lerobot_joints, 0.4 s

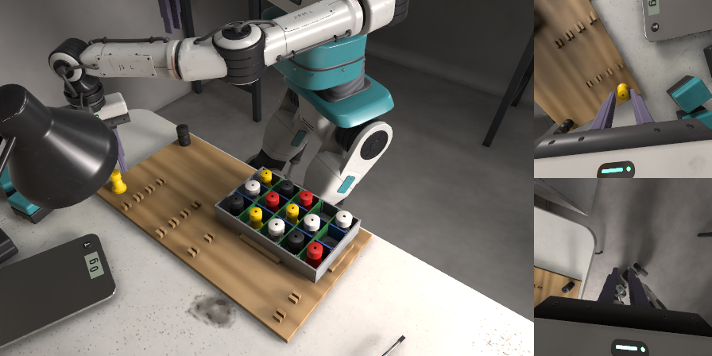R joints 88 69 -70 133 -78 104 -58, 319 -269 210, 0 0 -100, -84 -54 0, 24. L joints 82 3 -85 40 82 -87 -55, 609 76 75, 0 0 -100, 100 -3 0, 35. Torso joints 308. Base. Camera 637 828 669, -36 -64 -68, -87 49 -1
{"right_j1.pos": 87.7, "right_j2.pos": 69.2, "right_j3.pos": -70.1, "right_j4.pos": 132.7, "right_j5.pos": -78.1, "right_j6.pos": 103.6, "right_j7.pos": -57.8, "right_grip.pos": 18, "left_j1.pos": 82.3, "left_j2.pos": 3.1, "left_j3.pos": -85.3, "left_j4.pos": 40.0, "left_j5.pos": 81.6, "left_j6.pos": -87.1, "left_j7.pos": -54.7, "left_grip.pos": 27, "t1.pos": 308.0, "forward.pos": 0.0, "left.pos": 0.0, "turn_left.pos": 0.0}

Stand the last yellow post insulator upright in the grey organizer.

{"right_j1.pos": 87.7, "right_j2.pos": 69.1, "right_j3.pos": -70.1, "right_j4.pos": 132.7, "right_j5.pos": -78.1, "right_j6.pos": 103.6, "right_j7.pos": -57.8, "right_grip.pos": 18, "left_j1.pos": 81.2, "left_j2.pos": 2.7, "left_j3.pos": -85.4, "left_j4.pos": 38.9, "left_j5.pos": 81.0, "left_j6.pos": -86.0, "left_j7.pos": -55.8, "left_grip.pos": 0, "t1.pos": 308.0, "forward.pos": 0.0, "left.pos": 0.0, "turn_left.pos": 0.0}
